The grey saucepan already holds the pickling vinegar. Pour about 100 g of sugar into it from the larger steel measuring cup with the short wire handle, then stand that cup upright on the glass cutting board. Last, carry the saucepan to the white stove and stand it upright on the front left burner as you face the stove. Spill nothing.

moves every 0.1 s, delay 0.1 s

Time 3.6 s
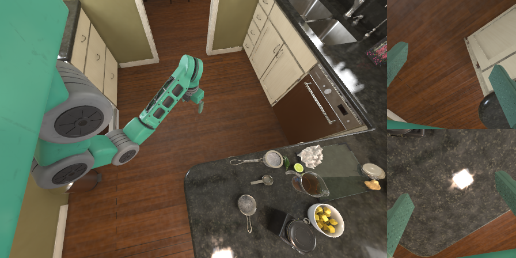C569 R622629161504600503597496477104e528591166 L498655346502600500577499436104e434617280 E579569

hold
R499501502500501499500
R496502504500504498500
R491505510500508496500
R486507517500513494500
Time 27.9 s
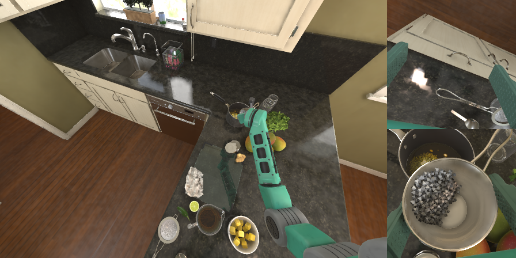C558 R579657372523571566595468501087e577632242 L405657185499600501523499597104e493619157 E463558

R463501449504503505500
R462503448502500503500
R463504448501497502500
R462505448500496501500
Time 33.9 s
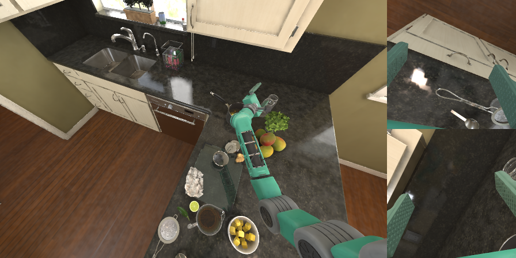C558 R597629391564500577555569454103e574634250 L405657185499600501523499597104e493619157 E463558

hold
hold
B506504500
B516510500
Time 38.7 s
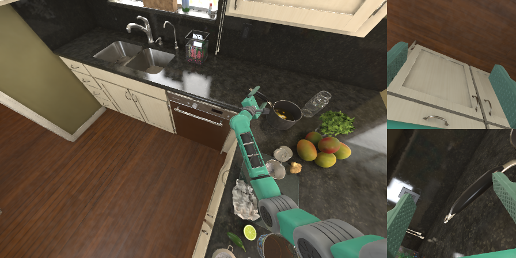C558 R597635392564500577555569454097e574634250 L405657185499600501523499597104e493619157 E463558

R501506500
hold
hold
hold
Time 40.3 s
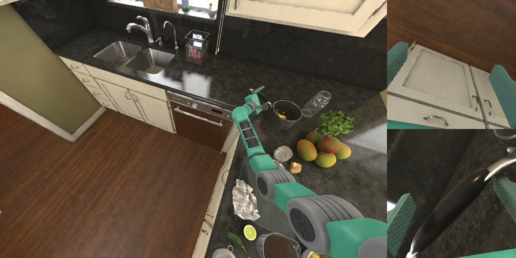C558 R613646406576502565546569444097e574626273 L405657185499600502523499597104e493619157 E463558

R503502502
hold
hold
hold
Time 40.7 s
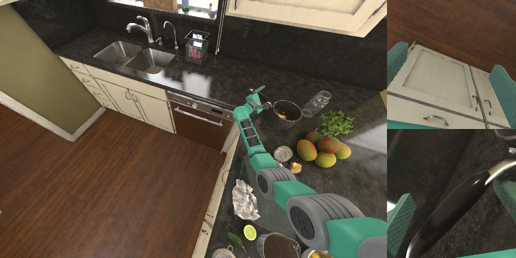C558 R614647407576503565546569444097e574625273 L405657185499600501523499597104e493619157 E463558

R500499500500500500460
R500499500500501500460
R500500500500501500460
R499500500500500500500
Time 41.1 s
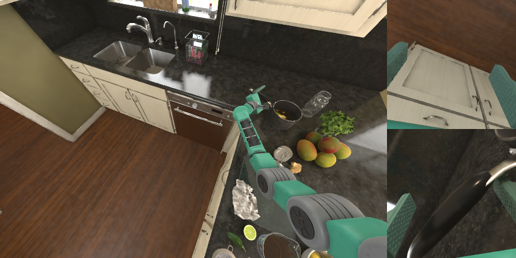C558 R614646407576503565545569444097e574625274 L405657185499600501523499597104e493619157 E463558

hold
R500500500500500500463
hold
hold
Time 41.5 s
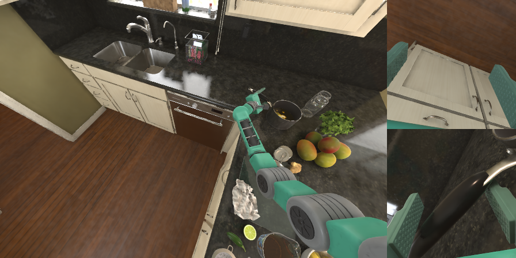C558 R614647407576503565545569444071e574625274 L405657185499600501523499597104e493619157 E463558

hold
hold
hold
R500494502
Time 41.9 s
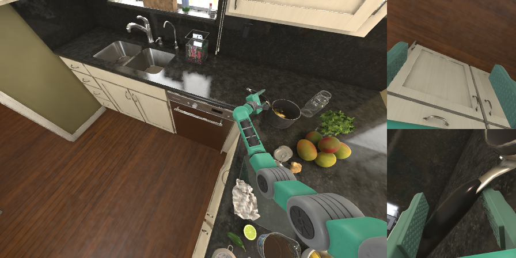C558 R614647407576503565544571445060e574625274 L405657185499600501523499597104e493619157 E463558

R500491502
R500486502
R501481502
R501478502
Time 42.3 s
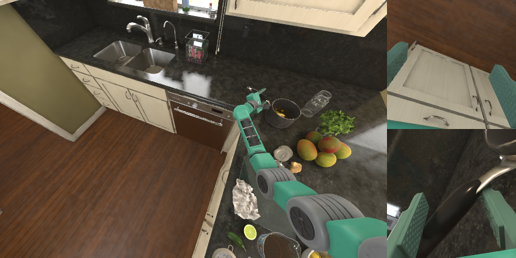C558 R614645407576504565542572445060e574625273 L405657185499600501523499597104e493619157 E463558

R501475499
R500473497
R499472494
R499474491
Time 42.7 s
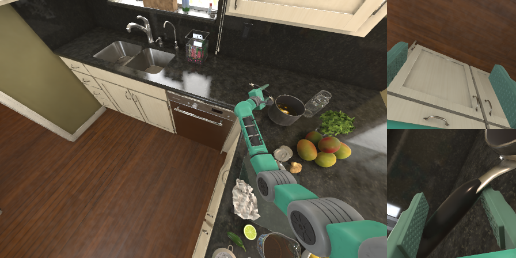C558 R614635405576504565543572445060e574627270 L405657185499600501523499597104e493619157 E463558

R498475489
R498477489
R499480491
R500486494
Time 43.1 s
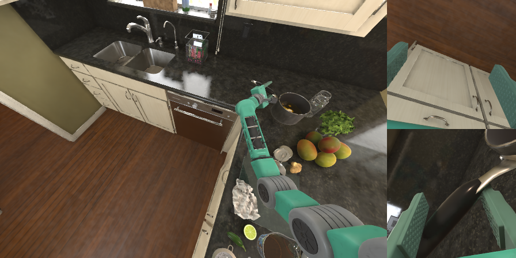C558 R613627400576504565543572445060e574628266 L405657185499600501523499597104e493619157 E463558

hold
R500495500
hold
R501496501496500495500
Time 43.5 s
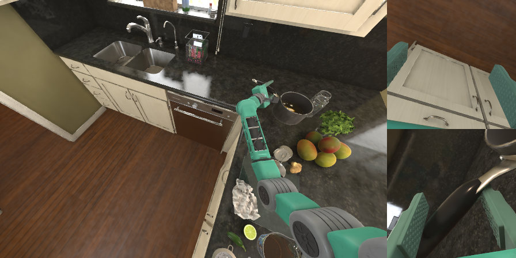C558 R613626399576504565543572446060e575629265 L405657185499600501523499597104e493619157 E463558

R501497501496500494500
R501497501496500494500
hold
hold
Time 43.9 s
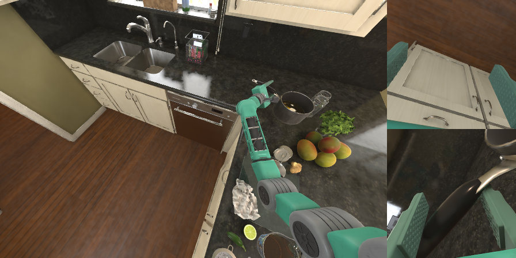C558 R613626399576503565544570444060e575629265 L405657185499600501523499597104e493619157 E463558

R500497501497500495500
hold
hold
hold
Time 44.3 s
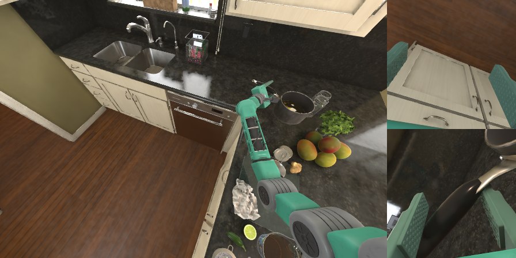C558 R613626399576503565545570444060e574629265 L405657185499600501523499597104e493619157 E463558

hold
hold
hold
hold
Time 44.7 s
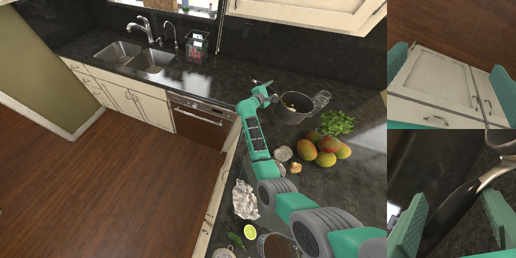C558 R613626399576503565545570444060e574629265 L405657185499600501523499597104e493619157 E463558

B500501502
B500506509
B500514518
B501521527
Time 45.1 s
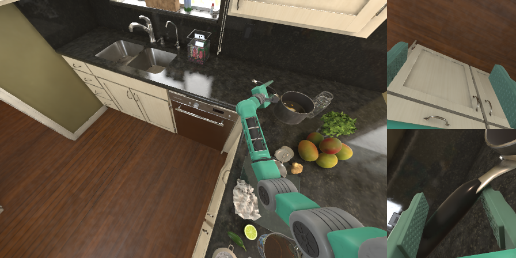C558 R613625400576502565545570445060e574629264 L405657185499600501523499597104e492619157 E463558

R498499500496500496500 B501527535
R500497501 B501533543
B501539550
R500498500497500497500 B501544558
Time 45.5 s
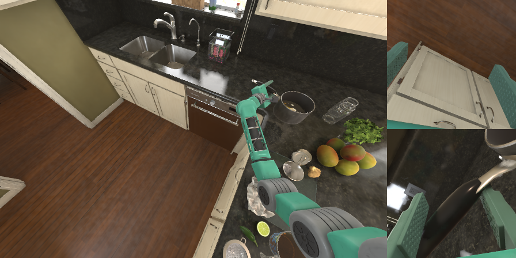C558 R613625400576503565546569444060e574629264 L405657185499600502523499597104e493619157 E463558

B501549564
B501553569
B501556572
R500498500496500497500 B500559576
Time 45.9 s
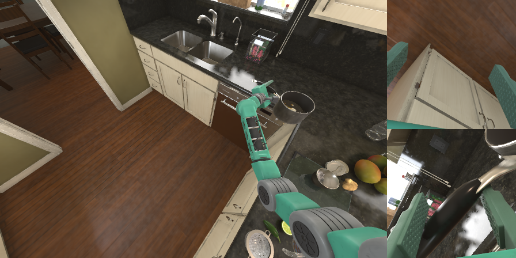C558 R613626400576503565545569444060e575629265 L405657185499600502523499597104e493619157 E463558

R501497500 B500562581
B500562582
B500563583
R501497500497500497500 B500563582
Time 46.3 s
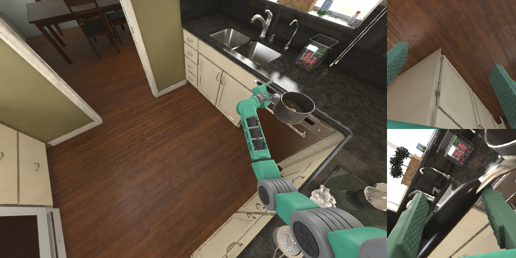C558 R613625400576504565545569443060e575629265 L405657185499600502523499597104e493619157 E463558

R501498500 B500563581
B500561579
R502496501497499496500 B500559577
B500556573
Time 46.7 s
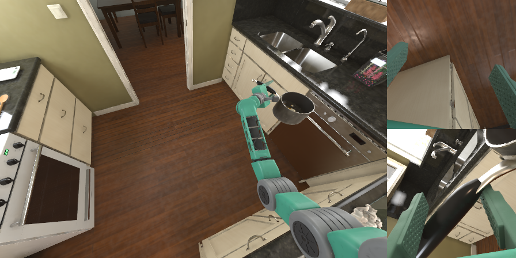C558 R613626400576505565544570443060e575629265 L405657185499600502523499597104e493619157 E463558

R501497500496500497500 B500552568
R502496501497500497500 B501547562
B501542555
B501537548
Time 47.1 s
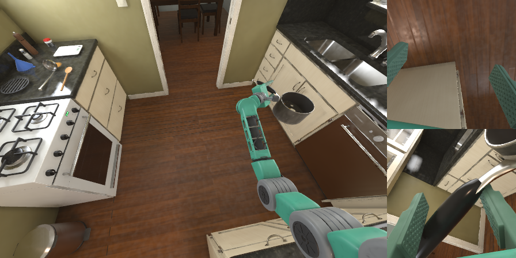C558 R613626399576506565543570443060e575629265 L405657185499600502523499597104e493619157 E463558

B501531541
B501525533
R502496502497499497500 B501519525
B501512516
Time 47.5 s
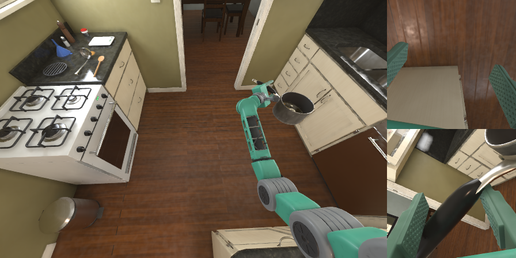C558 R613626399576507565543570443060e575629265 L405657185499600502523499597104e493619157 E463558

B501505507
B503501505
B508502510
R500497501498500495500 B514505520
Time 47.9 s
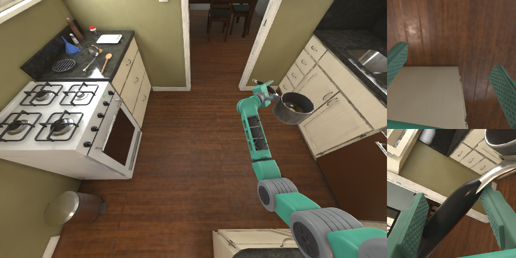C558 R613625400575507565543570443060e574629264 L405657185499600501523499597104e492619157 E463558

B521509529
R498497501 B526511537
B531513545
B536515552
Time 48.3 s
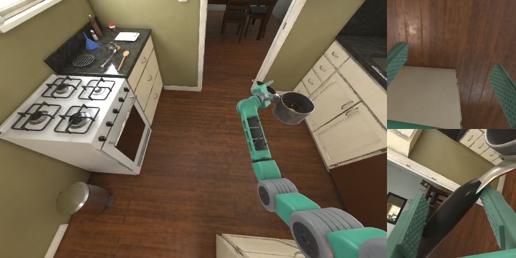C558 R613625399576506565543570443060e574629264 L405657185499600501523499597104e493619157 E463558

B541517559
R499498501498500495500 B545519565
B548521569
B552523574
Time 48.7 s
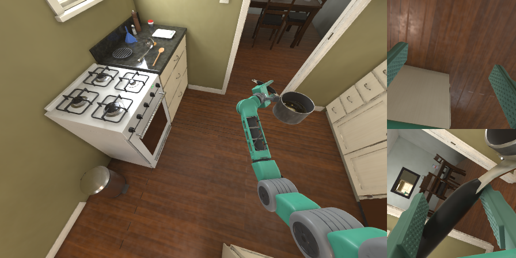C558 R613625399576504565544570444060e574629264 L405657185499600502523499597104e493619157 E463558

B554524579
B555525580
B556525582
R500498500496500497500 B557525583
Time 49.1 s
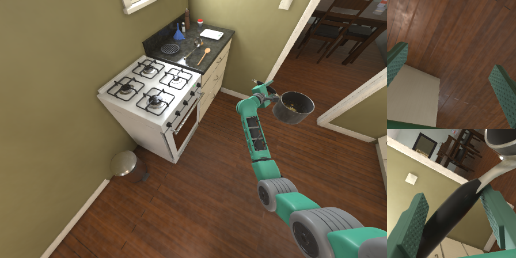C558 R613625399576504565544570444060e579629261 L405657185499600502523499597104e494619156 E463558

B557525582
B556525580
B554525579
R501498500497500497500 B553524577
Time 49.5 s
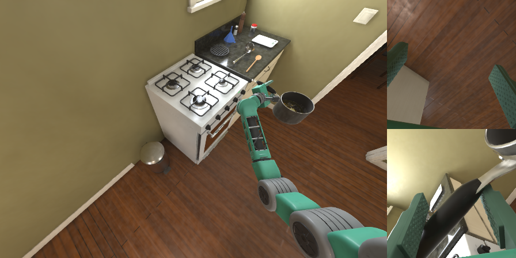C558 R613625400576505565544570444060e575629264 L405657185499600502523499597104e493619157 E463558

B550522572
B546519567
B543518563
R501498500497500497500 B539516556
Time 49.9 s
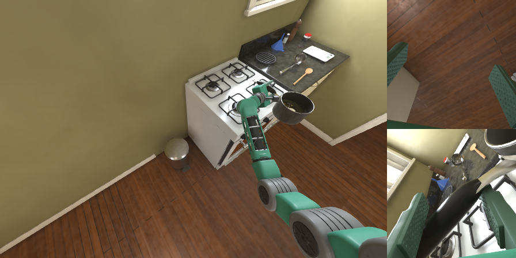C558 R613626400576506565543570443060e575629265 L405657185499600502523499597104e493619157 E463558

B534514548
B528512541
B523509533
B517506525
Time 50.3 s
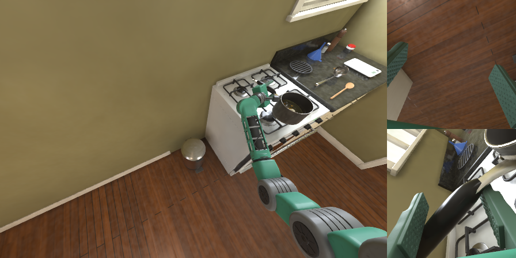C558 R613626399576507565542571443060e575629265 L405657185499600502523499597104e493619157 E463558

B512504516
B505502507
hold
hold
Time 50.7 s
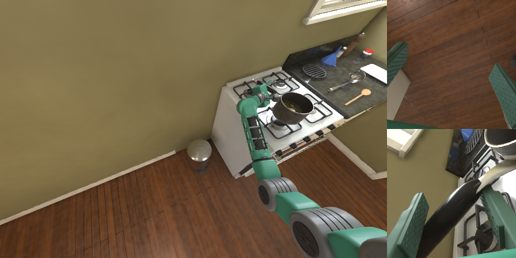C558 R613626399576507565542571443060e575629265 L405657185499600501523499597104e493619157 E463558

hold
R500496501498500495500
R500496501498500494500
hold
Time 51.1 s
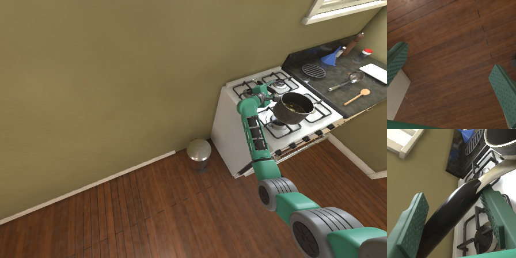C558 R613626399576505565543570444060e575629265 L405657185499600501523499597104e493619157 E463558

R500497501497500494500
hold
hold
R501497501498500496500
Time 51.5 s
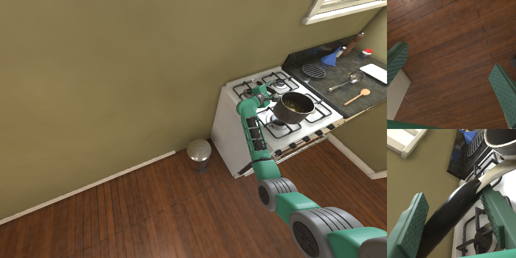C558 R613626399576504565545569444060e575629265 L405657185499600501523499597104e493619157 E463558

R500497501497500496500
hold
hold
R501497501
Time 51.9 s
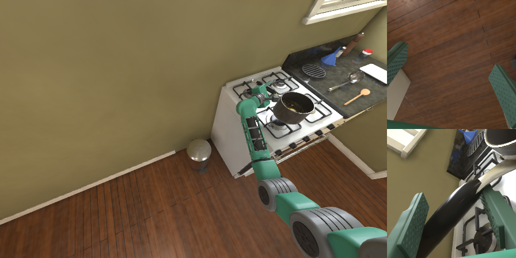C558 R613626399576504565545569443060e575629265 L405657185499600501523499597104e493619157 E463558

hold
hold
hold
hold
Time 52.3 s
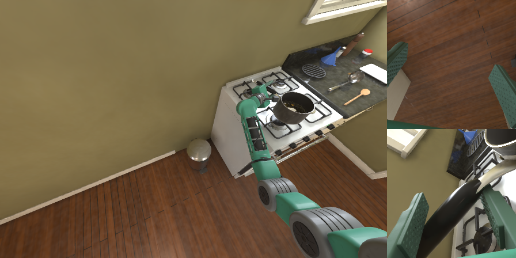C558 R613626399576504565545569443060e575629265 L405657185499600501523499597104e493619157 E463558

hold
hold
hold
hold
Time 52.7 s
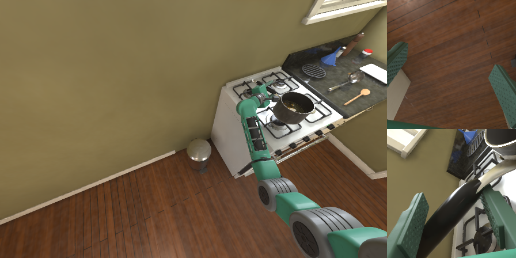C558 R613626399576504565545569443060e575629265 L405657185499600501523499597104e493619157 E463558

hold
hold
hold
hold
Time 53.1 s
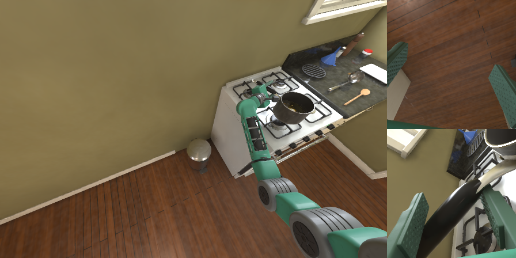C558 R613626399576504565545569443060e575629265 L405657185499600501523499597104e493619157 E463558

R500498501497499496500
R500498501497498496500
R499499501498497496500
R498500502498495496500
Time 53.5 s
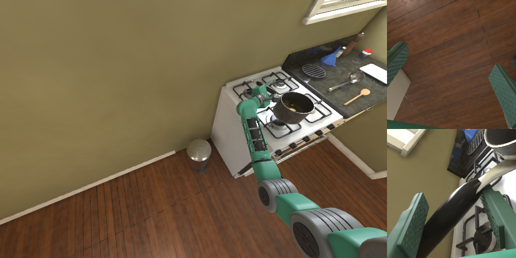C558 R612626399574504567546569445060e575629263 L405657185499600501523499597104e493619157 E463558

R496502502497493496500
R495504502496491496500
R495510501496491496500
R495515501497491496500
